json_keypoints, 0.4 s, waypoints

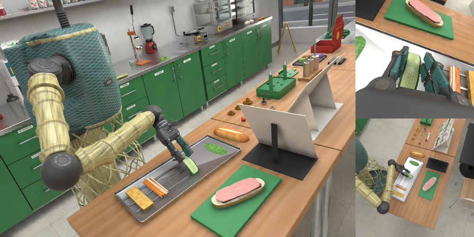R 620 -142 86, 68 -29 -68, -39 -92 1, 39. Base. Camera 1084 -944 708, -45 78 -43, 89 41 -19
{"arm": {"points": [538.8, -107.0, 166.9, 631.5, -114.9, 85.4, 608.3, -169.3, 85.8]}, "base": [0.0, 0.0, 0.000]}

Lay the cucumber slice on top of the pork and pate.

{"arm": {"points": [582.5, -152.8, 226.0, 672.9, -133.8, 144.0, 666.3, -192.4, 144.2]}}
